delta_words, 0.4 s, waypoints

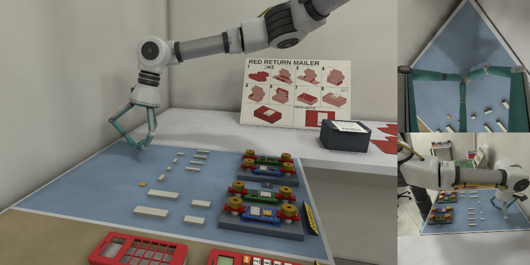R -179 292 713, -20 97 -12, 97 21 9, 13, tips 0 -11 165, 14 6 167, -12 5 167. Base. Camera 298, 0 30 95, 100 -2 0

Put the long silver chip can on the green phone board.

R right 128 up 43 near 22 cw 6 close 13t500500501i496500499m504500498 B500500500
